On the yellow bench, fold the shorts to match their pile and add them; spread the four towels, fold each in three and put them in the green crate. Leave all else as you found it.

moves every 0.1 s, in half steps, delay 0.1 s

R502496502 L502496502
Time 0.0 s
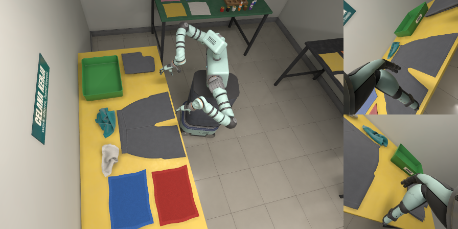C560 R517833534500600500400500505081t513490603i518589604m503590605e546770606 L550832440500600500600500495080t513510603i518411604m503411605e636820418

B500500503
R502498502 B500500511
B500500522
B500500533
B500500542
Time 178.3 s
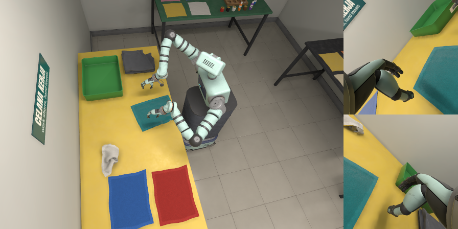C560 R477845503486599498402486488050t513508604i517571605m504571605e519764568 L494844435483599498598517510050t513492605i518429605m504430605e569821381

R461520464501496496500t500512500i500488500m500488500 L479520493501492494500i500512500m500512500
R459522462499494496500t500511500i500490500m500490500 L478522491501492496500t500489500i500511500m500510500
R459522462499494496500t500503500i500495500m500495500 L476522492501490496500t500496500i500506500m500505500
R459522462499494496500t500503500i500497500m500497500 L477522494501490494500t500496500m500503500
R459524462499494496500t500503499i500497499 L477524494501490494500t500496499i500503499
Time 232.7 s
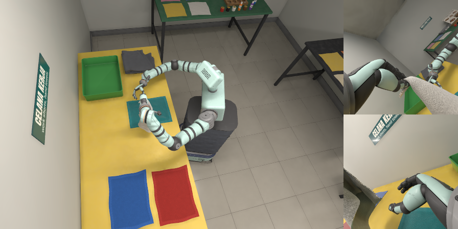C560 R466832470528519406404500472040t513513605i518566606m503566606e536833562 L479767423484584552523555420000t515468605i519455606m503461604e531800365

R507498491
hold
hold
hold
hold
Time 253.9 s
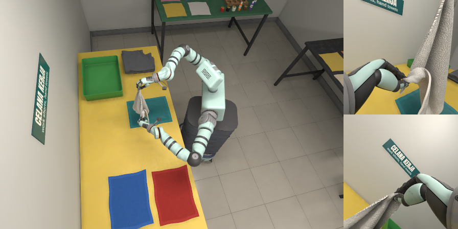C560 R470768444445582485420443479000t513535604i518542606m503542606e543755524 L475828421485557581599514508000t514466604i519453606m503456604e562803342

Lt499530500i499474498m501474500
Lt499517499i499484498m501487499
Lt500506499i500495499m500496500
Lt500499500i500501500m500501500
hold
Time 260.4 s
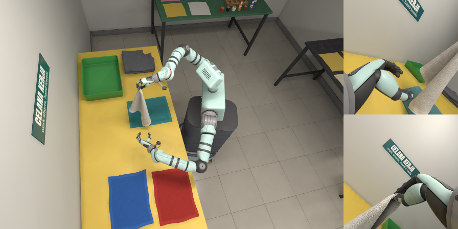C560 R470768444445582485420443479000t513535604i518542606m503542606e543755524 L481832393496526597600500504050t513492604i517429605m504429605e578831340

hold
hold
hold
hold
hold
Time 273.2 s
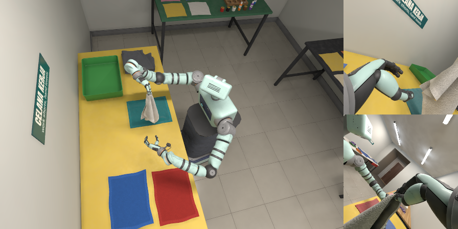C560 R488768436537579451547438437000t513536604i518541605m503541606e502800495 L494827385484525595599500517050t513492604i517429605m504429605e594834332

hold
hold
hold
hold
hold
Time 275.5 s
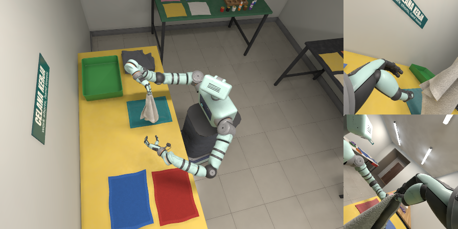C560 R488768436537579451547438437000t513536604i518541605m503541606e502800495 L494827385484525595599500517050t513492604i517429605m504429605e594834332

hold
R498496500500506500500 L510498498494498501500t500502500i500499500m500499500
R492496499500512500500 L516500497490498502500t500505500i500495500m500495500
R485498496500518500500 L524502500486500500500
R479498495500524500500 L528502499482498501500
R479498495498526502500 L528502499482498501500
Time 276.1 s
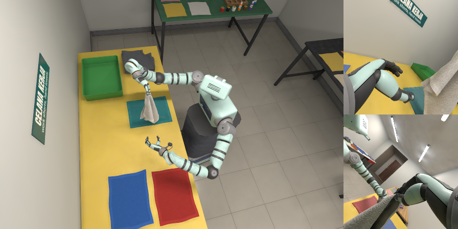C560 R485768435533579448542438433000t513536604i518541605m503541606e501801495 L497828384483532593598501518057t513495605i517426605m504426605e597831330

R479496493498526502500 L528504499480500501500
R478496491500526500500 L528504499480500501500
R480498491500526500500 L526502498482498501500
R482498491500528500500 L524502500480498501500
R484496490500528500500 L525502502480498501500
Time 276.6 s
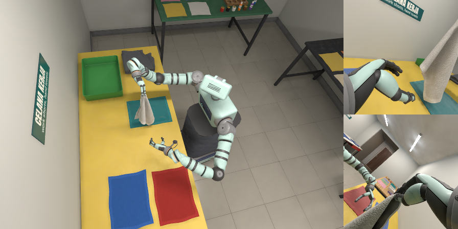C560 R478768432519579441524439425000t513536604i518541605m503541606e501804497 L504830383480548585598506519059t513497605i517424605m504424605e604824326

R484496490498526500500 L523502502480500501500
R486496488498526500500 L520502501480500501500
R487496486500526500500e501512492 L518502501482498501500
R487498486500526500500e500512490 L516500501482498501500
R489498486500526500500 L514500502480498501500
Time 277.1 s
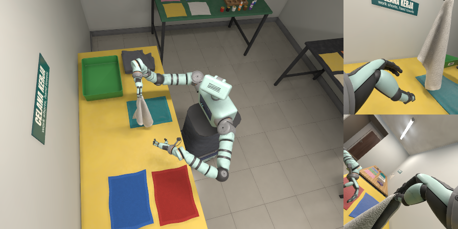C560 R473768428503579438504438421000t513536604i518541605m503541605e501807497 L509832383478563575598511519059t513497605i517424605m504424605e608818324

R491496485500528500500 L513500504480498501500
R493496485500528500500 L511500504480500501500
R497496484500526502500 L509500505482500501500
R499496484500526502500 L509500505482498501500
R499498484498526500500 L507500503480498501500
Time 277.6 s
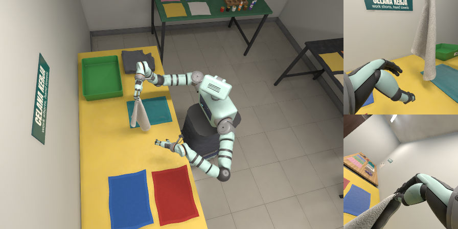C560 R469768423488579440484438423000t513536604i518541605m503540605e501809497 L512834383477575561597515518059t513497605i517424605m504424605e609814324

R501498482498526500500 L503500506478496504500
R505496479500526500500m502485490 L502500510478492504500
R504496477500526500500 L502498512478492504500
R504496475500528500500 L502500514478492504500
R503496471500528500500e505496471 L499500516478490504500
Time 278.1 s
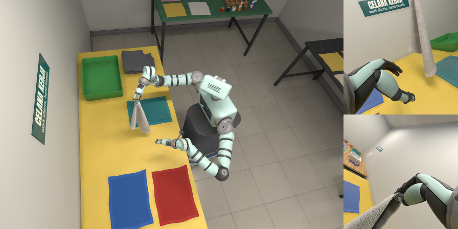C560 R469768417473579444466438429000t514536604i518542605m503540605e501809495 L512835383472586544596521520059t513497605i517424605m504424605e606812324

R503496469500526500500 L497498521478490504500
R505498467500526500500 L498498523478490504500
R505498467500526500500 L498498525478490504500
R505496467500526500500 L496500527478492504500
R505496467500526500500 L496500527478492504500
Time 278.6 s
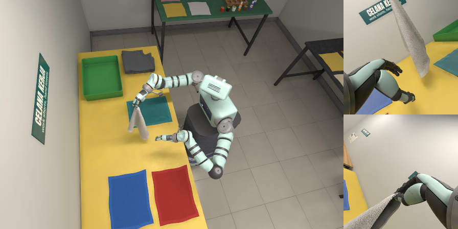C560 R469768408460579453449438440000t514536604i518542605m503540605e503806487 L511835388466591522593529523059t513497605i517424605m504424605e596813327

R505496467500526500500 L494500527478490504500
R505496467500526500500 L495498529478490502500
R505498469498526502500 L495498529478490504500
R505498469498526502500 L493498530478490504500
R505496471500528500500 L492498528478492504500
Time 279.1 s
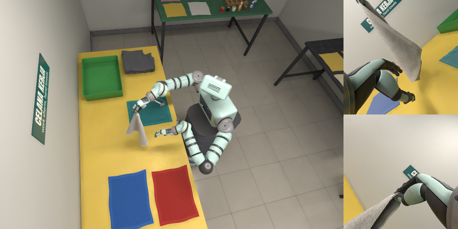C560 R469768398449579465436438455000t514536604i519542605m503540605e507802476 L509836394462593499590537525059t513497605i517424605m504424605e581813335

R506496473500528500500i495470480 L492500528478492504500
R506496477500526500500 L492500526478490504500
R505496481500526500500 L492498524478490504500
R503496481500524502500 L486498525480490501500
R505496481500518502500 L480500526480490501500e459494547
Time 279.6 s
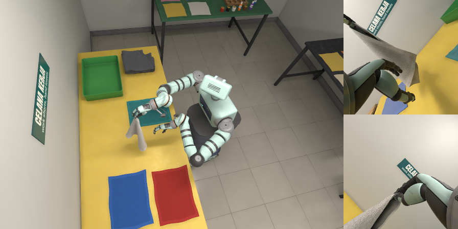C560 R469768391442579479426439473000t514536604i518542605m503540605e514796463 L506837400460589477586545524059t513497605i517424605m504424605e568812346

R507498481500510500500 L464498528484490501500e460492551
R507496481498504500500 L451498533488490498500
R506496485 L444500530489492498500
R506498487 L440498526491494497500
R506498489 L439498522491494497500
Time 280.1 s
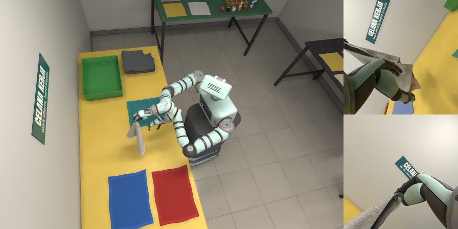C560 R470768385440579484424438480000t514536604i518542605m503540605e520792457 L494837407465585460584547525059t513497605i517424605m504424605e556811361

R505496493 L440498518494494499500
R507496495 L438496517494494499500
R508496497 L440496514494496499500
L451496510496498501500
L466498506496498501500
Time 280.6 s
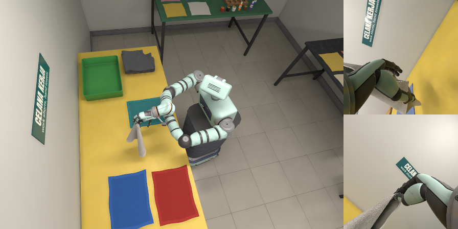C560 R471768382440579484424438480000t514536604i518542605m503540605e522790455 L477837411470582452584547527060t513497605i517424605m504424605e550809375

L484498503
R504498501
hold
hold
hold
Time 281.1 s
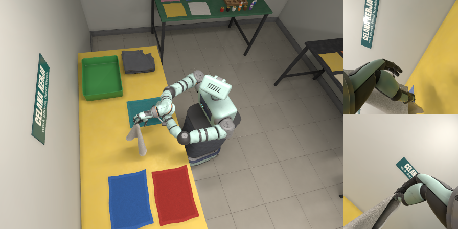C560 R471768382440578484424438480000t514536604i518542605m503540605e522790455 L472837412470581450584547527060t513497605i517424605m504424605e548809379

L502496502
hold
hold
hold
hold
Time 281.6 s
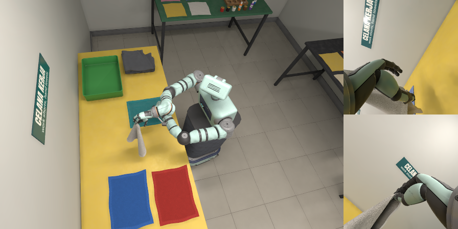C560 R471768382440579484424438480000t514536604i518542605m503540605e522790455 L472837412470581450584547527060t513497605i517424605m504424605e548809379

hold
hold
hold
hold
hold
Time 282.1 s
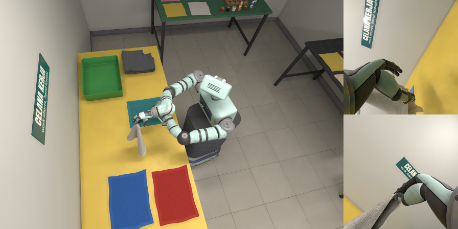C560 R471768382440579484424438480000t514536604i518542605m503540605e522790455 L472837412470581450584547527060t513497605i517424605m504424605e548809379

hold
hold
hold
hold
hold
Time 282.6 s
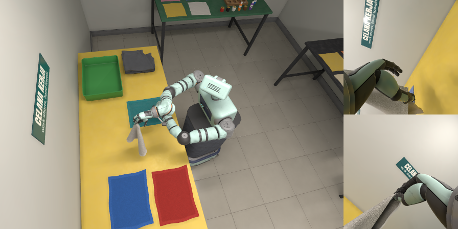C560 R471768382440579484424438480000t514536604i518542605m503540605e522790455 L472837412470581450584547527060t513497605i517424605m504424605e548809379

hold
hold
hold
hold
hold
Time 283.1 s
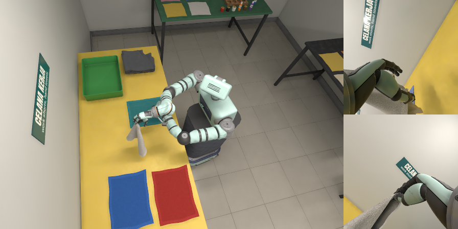C560 R471768382440579484424438480000t514536604i518542605m503540605e522790455 L472837412470581450584547527060t513497605i517424605m504424605e548809379

hold
hold
hold
hold
hold
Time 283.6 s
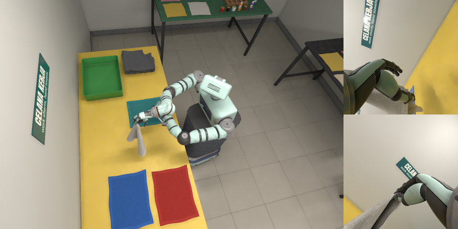C560 R471768382440579484424438480000t514536604i518542605m503540605e522790455 L472837412470581450584547527060t513497605i517424605m504424605e548809379

hold
hold
hold
hold
hold
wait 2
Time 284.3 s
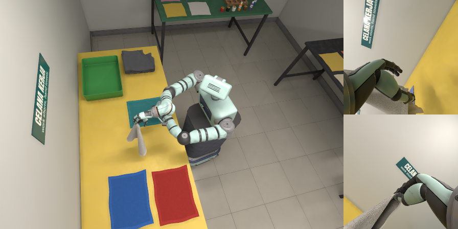C560 R471768382440579484424438480000t514536604i518542605m503540605e522790455 L472837412470581450584547527060t513497605i517424605m504424605e548809379

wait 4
L502498500
L499498494500496500500e500494502
L498500488500494500500
L495500483502492500500
L492502475502488500500
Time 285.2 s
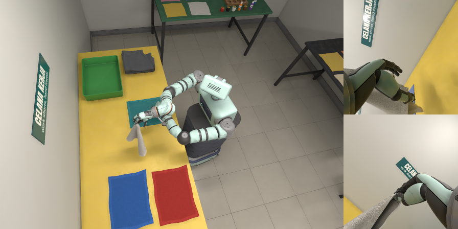C560 R471768382440579484424438480000t514536604i518542605m503540605e522790456 L471838410472582450583547530060t513497605i517424605m504424605e548808379

L491504473500486500500
Ri495470480 L491502473500488500500
L494500479500490500500
L498500486500492500500
L501498494
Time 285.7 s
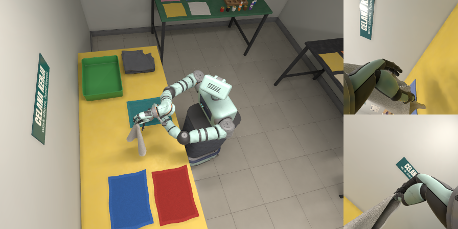C560 R471768382440579484424438480000t514536604i518542605m503540605e522790455 L469839403478582447579546540060t513497605i517424605m504424605e548809380

hold
hold
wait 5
L505498495
L508500488498498500500
L511504480496498499500
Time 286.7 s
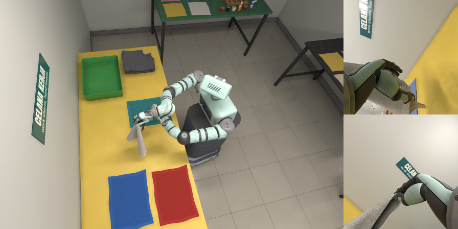C560 R471768382440579484424438480000t514536604i518542605m503540605e522790455 L469839402478582447579546540060t513497604i517424605m504424605e548810380

L514504475496498499500
L513504480
L510502486498500500500
L507498493
hold
